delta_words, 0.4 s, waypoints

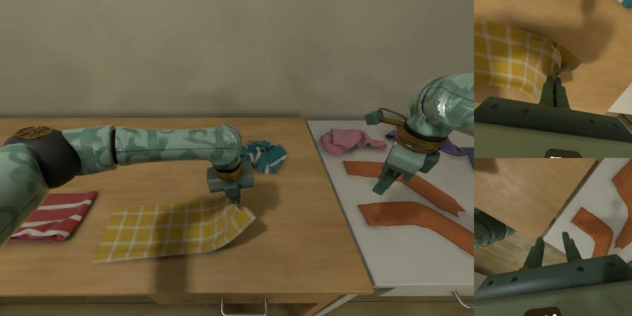R 335 376 297, 0 100 0, 65 0 76, 36. L -4 493 332, 12 99 2, 99 -12 8, 4. Base. Head 0 45. Camera 1408, 0 71 71, 100 0 0

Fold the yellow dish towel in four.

R right 0 L left 65 up 57 near 5 tipright 6 close 4 B500500500 E500500
